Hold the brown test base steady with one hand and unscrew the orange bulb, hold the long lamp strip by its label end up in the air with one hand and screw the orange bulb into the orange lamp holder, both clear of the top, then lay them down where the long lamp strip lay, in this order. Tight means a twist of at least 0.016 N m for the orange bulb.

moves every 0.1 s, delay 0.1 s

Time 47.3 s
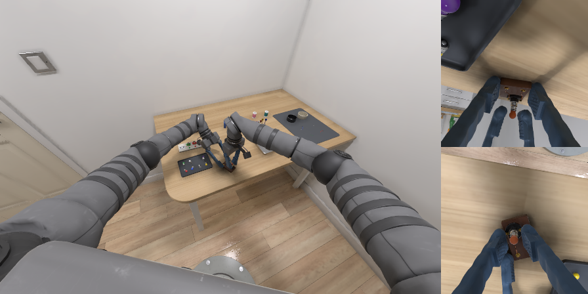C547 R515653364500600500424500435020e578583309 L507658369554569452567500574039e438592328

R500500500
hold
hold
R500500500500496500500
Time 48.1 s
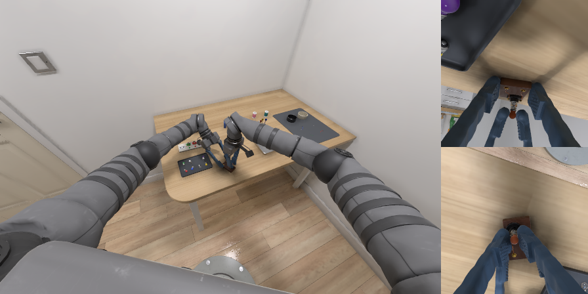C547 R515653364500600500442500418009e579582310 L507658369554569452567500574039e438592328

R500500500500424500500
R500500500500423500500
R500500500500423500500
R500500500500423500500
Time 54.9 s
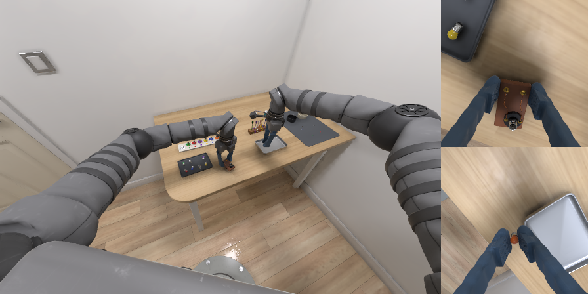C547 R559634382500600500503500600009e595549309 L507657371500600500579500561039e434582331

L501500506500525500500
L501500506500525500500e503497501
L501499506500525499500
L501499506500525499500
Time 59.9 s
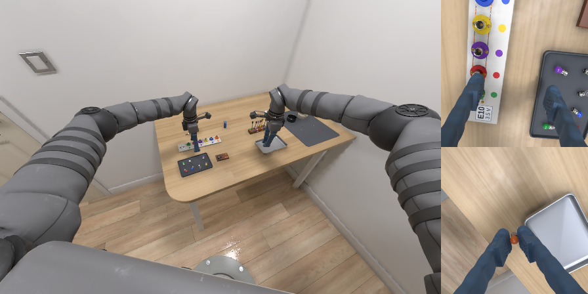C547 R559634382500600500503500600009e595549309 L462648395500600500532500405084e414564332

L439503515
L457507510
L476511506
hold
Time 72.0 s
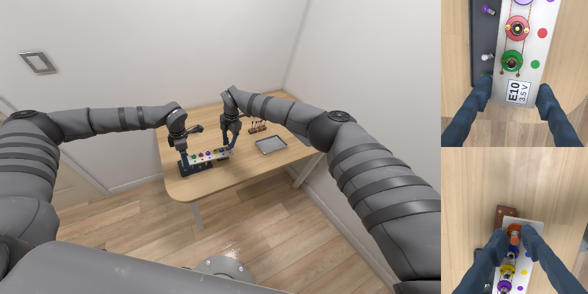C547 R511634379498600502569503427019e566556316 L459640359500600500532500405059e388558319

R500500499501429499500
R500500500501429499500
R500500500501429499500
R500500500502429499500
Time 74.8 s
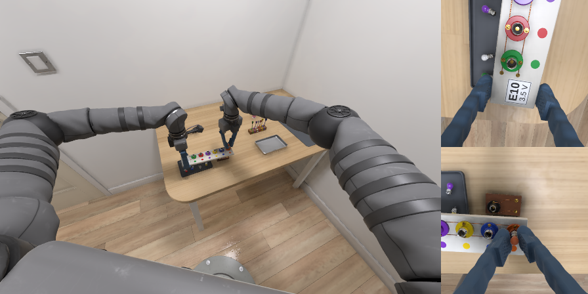C547 R511634379498600502590501544009e566553316 L459640359500600500532500405059e388558319

R500500500498571501500
R499500500498571502500
R500500500498571501500
R500500500499571501500
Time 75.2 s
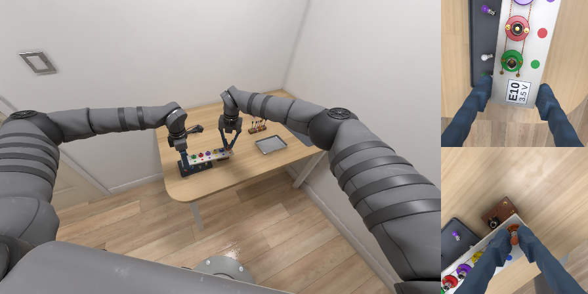C547 R511634379498600502595502470009e566555316 L459640359500600500532500405059e388558319

R500500500499571501500
R499501500499571501500
R500500500499571502500
R500500499498572502500
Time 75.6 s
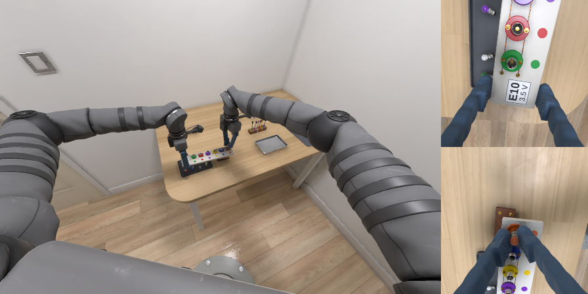C547 R511634379498600502548503412009e566557316 L459640359500600500532500405059e388558319

R500500500498571502500e502511499
R500500500498571502500e501512499
R500501500498571501500
R500500500499568501510
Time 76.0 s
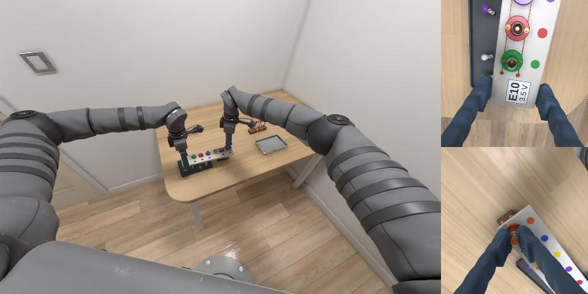C547 R511634379498600502474501404009e567560316 L459640359500600500532500405059e388558319

R500500499499551501500
R500500500500532501500
hold
R500500500
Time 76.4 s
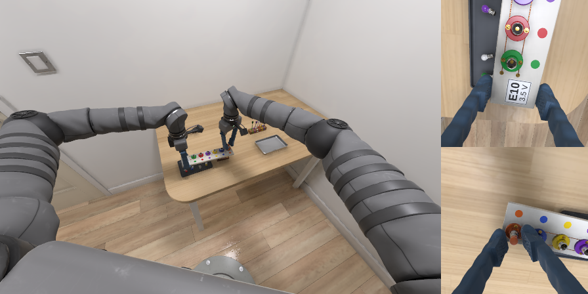C547 R511634379498600502423500436019e567562315 L459640359500600500532500405059e388558319

hold
hold
hold
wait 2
R500500500500478499500
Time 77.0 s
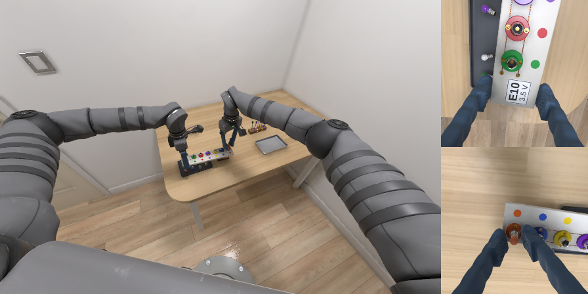C547 R511635379498600502420500440019e567562315 L459640359500600500532500405059e388558319

R500500500500457499500
R500500500501440499500
R500500500501433499500
R500500500502430499500
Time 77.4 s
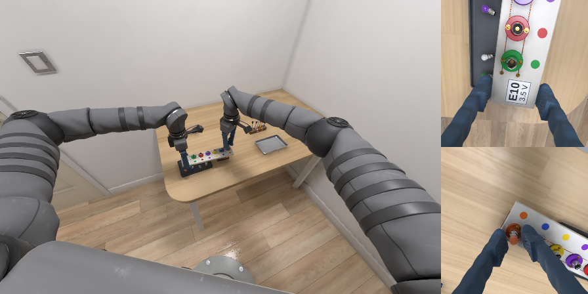C547 R511635379498600502452500412019e567561316 L459640359500600500532500405059e388558319

R500500500502429498500
R500499500502428498500
R500500500501429498500
R500500500501429499500
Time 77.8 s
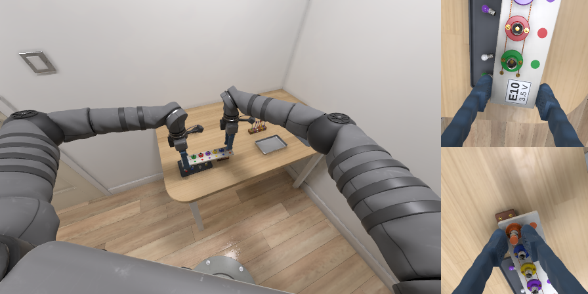C547 R511634379498600502526503404019e567558316 L459640359500600500532500405059e388558319

R500500500501429499500
R500500500501428499500
R500500500502428499500
R500500500502428499500
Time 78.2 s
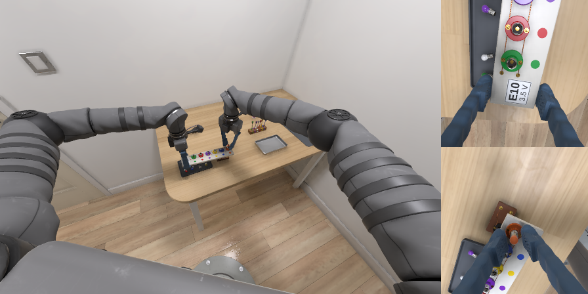C547 R511635379498600502586502449019e566556316 L459640359500600500532500405059e388558319

R500499500502429499500
R500499501502429498500
R500500500501429498500
R500500500501428498500
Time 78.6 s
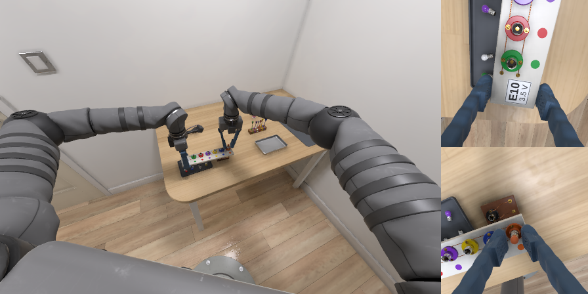C547 R511634379498600502597501523019e566553316 L459640359500600500532500405059e388558319

R500500500501428499500
R500500501501428499500
R500500500501429499500
R500500500501429499500
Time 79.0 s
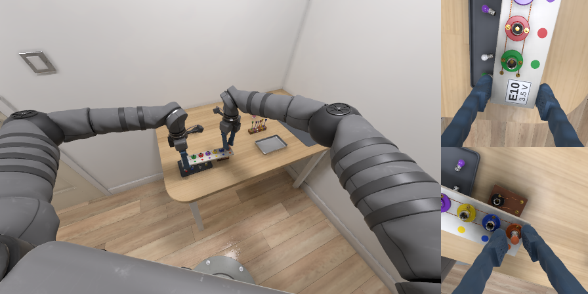C547 R511635379498600502554499584019e565552316 L459640359500600500532500405059e388558319

R500500500501432499500
R500500500501450499500
R500500500501471500500
hold
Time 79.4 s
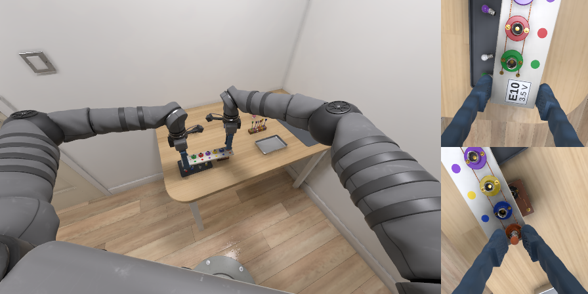C547 R511635379498600502491498600019e565551316 L459640359500600500532500405059e388558319

R501500500500496500490
hold
R500500500
hold
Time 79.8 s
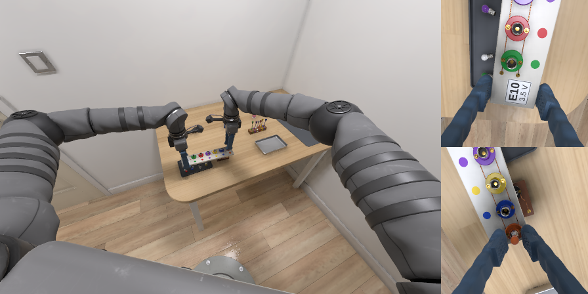C547 R511635379498600502484498599018e565550316 L459640359500600500532500405059e388558319

hold
R500500500500500500497
hold
hold
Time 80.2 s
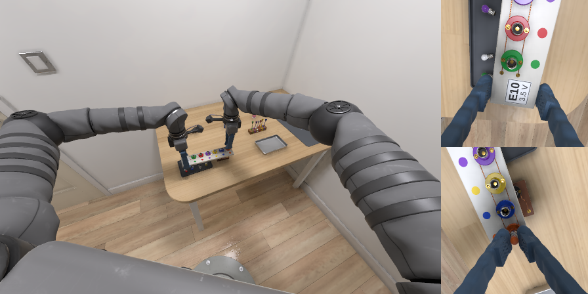C547 R511635379498600502484498599009e565550316 L459640359500600500532500405059e388558319

R500500500500503500500
R500500500500521500500
R500500500499542501500e502506500
R500500500499559501500
R500500500499567502500
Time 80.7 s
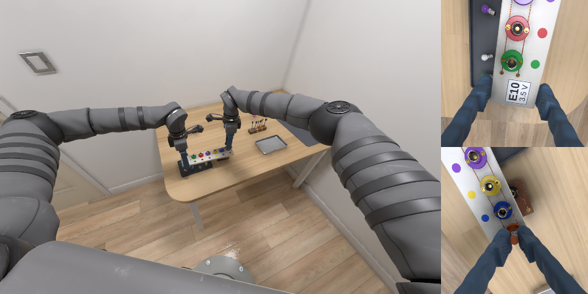C547 R511635379498600502501498600009e565551316 L459640359500600500532500405059e388558319

R500500500499569501500
R500500500499570501500
R500500500498571501500
R499500500499571502500
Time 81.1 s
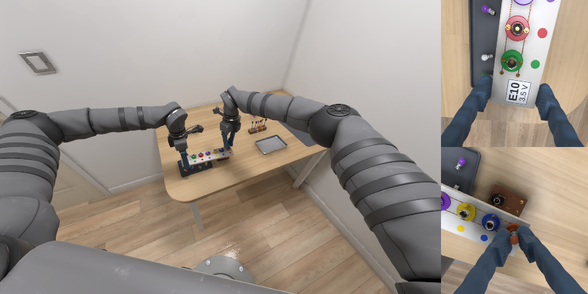C547 R511635379498600502567500574009e565553316 L459640359500600500532500405059e388558319

R500500500499571502500
R500500499499571502500
R500500499498571501500
R500500500498571501500
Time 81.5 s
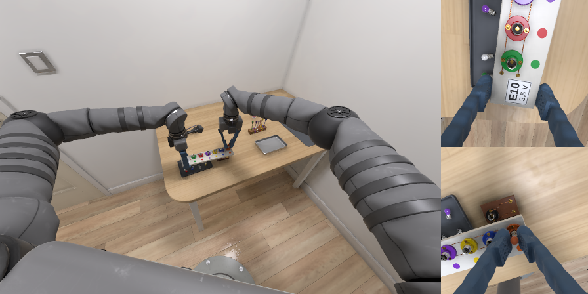C547 R511635379498600502600502507009e566554316 L459640359500600500532500405059e388558319

R499500500499571501500
R499500500499571501500
R500500500499571502500
R500500500499571502500e503511499
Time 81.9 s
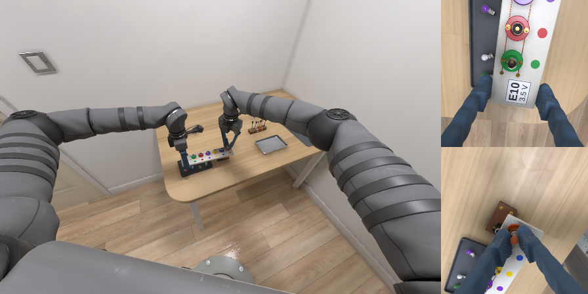C547 R511635379499600502577502436009e566555316 L459640359500600500532500405059e388558319

R500501500499571502500
R500500500498572502500
R500500500498572502500
R500500500498571501500
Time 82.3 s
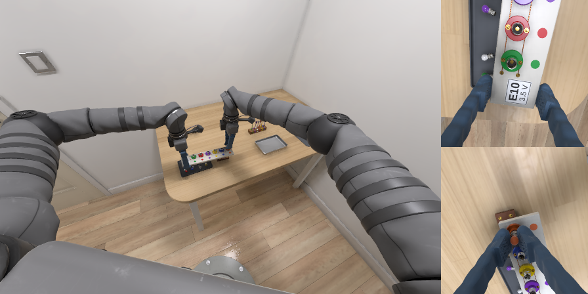C547 R511635379498600502512502401009e567559316 L459640359500600500532500405059e388558319

R500500500499571501500
R500500500499568501510
R500500499499551501500
R500500500499531501500
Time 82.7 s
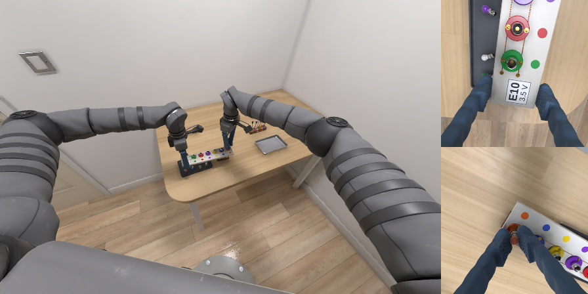C547 R511635379498600502440501420009e567561316 L459640359500600500532500405059e388558319

hold
hold
R500500500500502500500
hold
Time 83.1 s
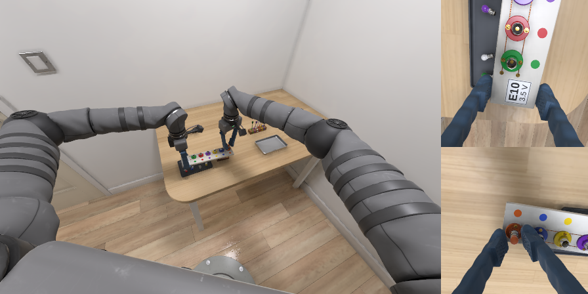C547 R511635379498600502421499439019e567562315 L459640359500600500532500405059e388558319

hold
hold
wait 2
R500500500501479500500
R500500500501457499500
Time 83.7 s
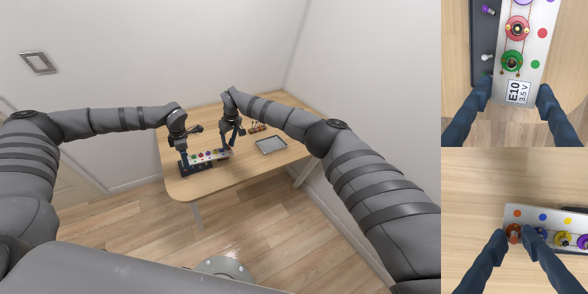C547 R511635379498600502420499440019e567562315 L459640359500600500532500405059e388558319

R500500500501440499500
R500500500501432499500
R500500500501430499500
R500500500501429499500
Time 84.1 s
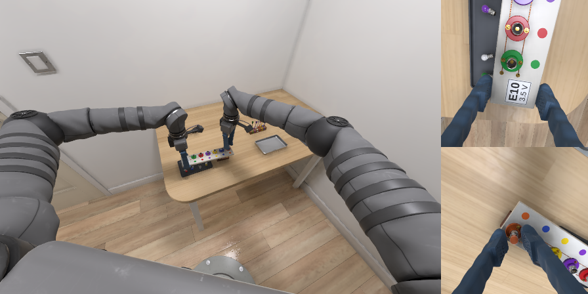C547 R511635379498600502461501408019e567560316 L459640359500600500532500405059e388558319

R500500500502429499500
R500500500502429499500
R500501500502428499500
R500500500502428498500
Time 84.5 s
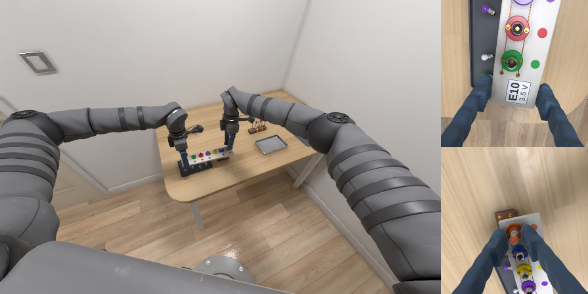C547 R511635379498600502535502406019e567557316 L459640359500600500532500405059e388558319

R500500500501428498500
R500500500501429498500
R500500500501429499500
R500500500501429499500
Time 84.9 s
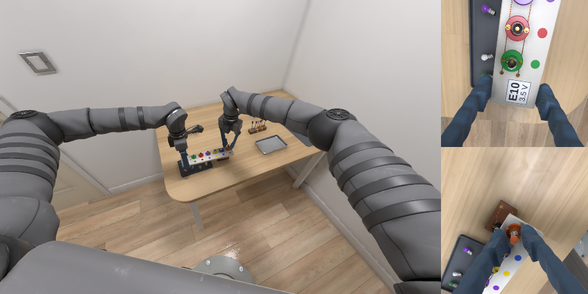C547 R511635379498600502590502457019e566555316 L459640359500600500532500405059e388558319

R500500500502428499500
R500500500502428499500
R500500500502429499500
R500500500501429499500
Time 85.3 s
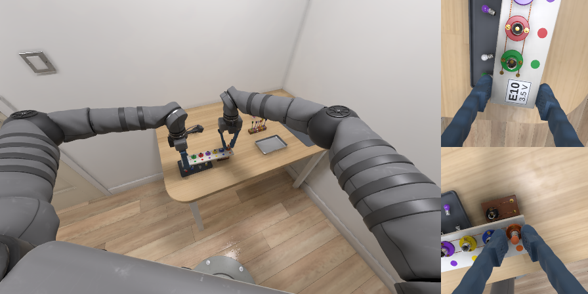C547 R511635379498600502595501532019e565553316 L459640359500600500532500405059e388558319

R500500500501429499500
R500500500501429498500
R500500500502429499500
R500500500502432499500
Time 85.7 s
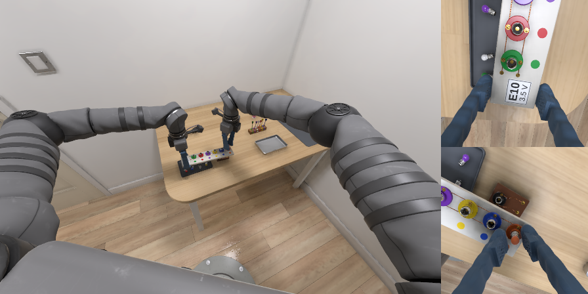C547 R511635379498600502546499589019e565552316 L459640359500600500532500405059e388558319

R501500500501449499500
R501500500
R500500500
R500500500500496500490
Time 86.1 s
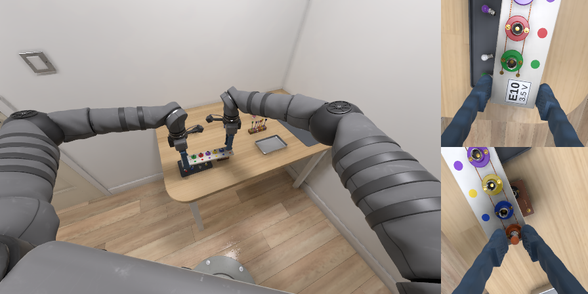C547 R511635379498600502488497599019e565551316 L459640359500600500532500405059e388558319

hold
R500500500
hold
R500500500500503500500
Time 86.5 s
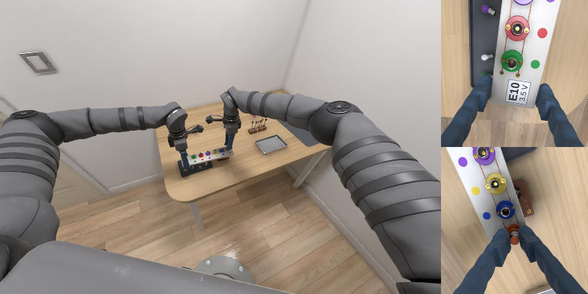C547 R511635379498600502484497599010e565550316 L459640359500600500532500405059e388558319

R500500500499521500500
R500500500499542501500e501506500
R500500500499559501500
R500500500499567501500
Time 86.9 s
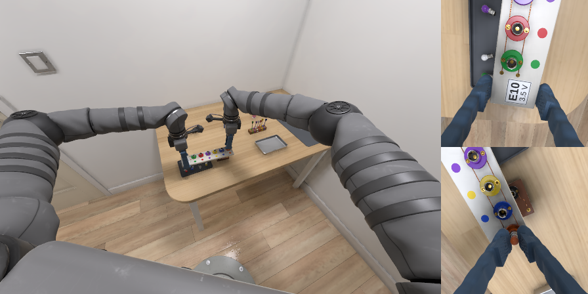C547 R511635379498600502501498600009e565551316 L459640359500600500532500405059e388558319

R500501500499569501500
R500500500499571502500
R500500500499571502500
R500500500499571502500
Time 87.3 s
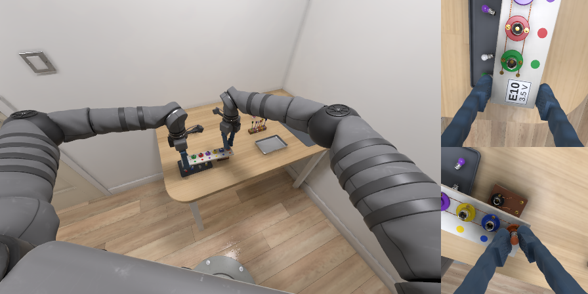C547 R511635379498600502567500574009e565553316 L459640359500600500532500405059e388558319

R500500500498571501500
R499500500498571501500
R500500500498571501500
R500500500499571501500
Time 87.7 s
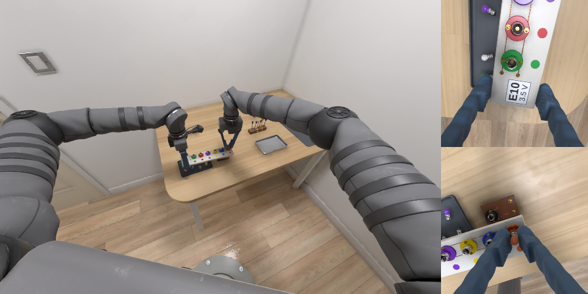C547 R511635379498600502600502507009e566554316 L459640359500600500532500405059e388558319

R500500500499571501500
R500500499499571501500
R500500499499571502500
R500500500499571502500e502511499
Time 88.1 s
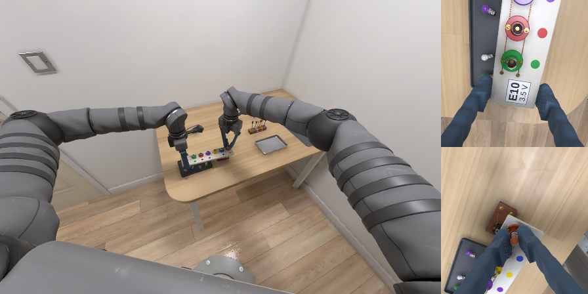C547 R511635379498600502577502436009e566556316 L459640359500600500532500405059e388558319

R500501500498571502500
R500501500498571502500
R500500500498571501500
R500500500498571501500
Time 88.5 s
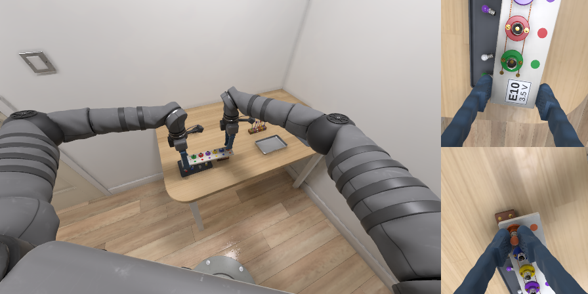C547 R511635379498600502511502401009e567559316 L459640359500600500532500405059e388558319

R500500500498572501500
R499500500499568501510
R500500500499551501500
R500500500500531501500
